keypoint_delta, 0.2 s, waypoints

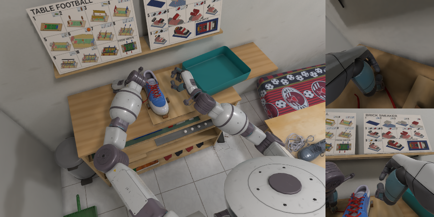R 50 867 757, -68 54 49, 8 -61 79, 1, tips 24 42 133, 27 74 135, 9 54 93. L -257 1043 799, -3 99 16, 98 6 -18, 2, tips 24 -42 133, 27 -74 135, 9 -55 93. Base. Camera 1826, 0 84 54, 100 0 0

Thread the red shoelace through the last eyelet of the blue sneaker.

R500500500500502496500497503t500500500i500500500m500500500 L495479494498500498507500499t500500500i500500500m500500500 B500500500
